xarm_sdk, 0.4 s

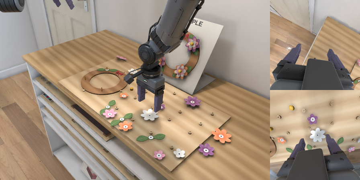R 103 -383 66, 0 0 -100, -32 -95 0, 74. L 507 380 222, 45 0 -89, 0 -100 0, 94. Base. Camera -539 -684 612, 72 40 -57, 49 -87 0
right.set_servo_cartesian([103.1, -383.1, 65.6, 179.8, 0.2, -19.0])
right.set_gripper_position(671)
left.set_servo_cartesian([507.3, 379.6, 221.8, 179.9, -26.8, 0.1])
left.set_gripper_position(850)
base.move(0.0, 0.0, 0.0)

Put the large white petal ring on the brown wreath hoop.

right.set_servo_cartesian([98.0, -390.4, 55.0, 180.1, -0.1, -15.1])
left.set_servo_cartesian([507.5, 380.2, 222.0, 180.0, -26.9, 0.0])
